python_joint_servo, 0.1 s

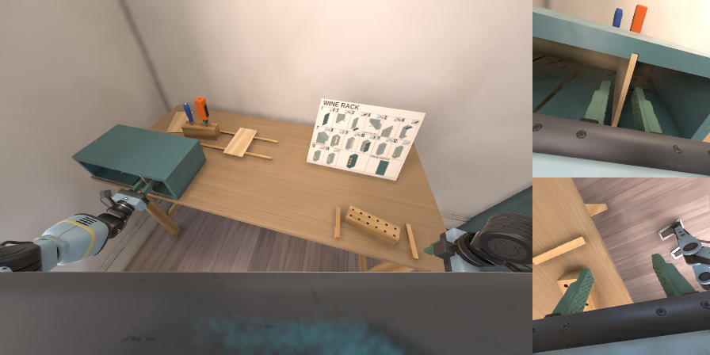R joints 39 98 -61 128 73 -58 -28, 252 -455 120, 0 0 -100, -90 43 0, 80. L joints 56 48 -90 40 -118 -53 24, 593 494 69, 96 -28 0, -28 -96 0, 30. Torso joints 492. Base. Head 0 50. Camera 125 0 651, 64 0 -77, 0 -100 0
right.servo_j([0.679, 1.713, -1.061, 2.228, 1.272, -1.010, -0.482])
right.gripper.move(0.080)
left.servo_j([0.974, 0.834, -1.563, 0.691, -2.052, -0.925, 0.416])
left.gripper.move(0.030)
torso.move(0.492)
base.move(0.000, 0.000, 0.000)
head.move(0.001, 0.873)

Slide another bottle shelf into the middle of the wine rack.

right.servo_j([0.680, 1.714, -1.061, 2.229, 1.272, -1.009, -0.482])
left.servo_j([0.914, 0.975, -1.534, 0.914, -2.003, -0.907, 0.335])
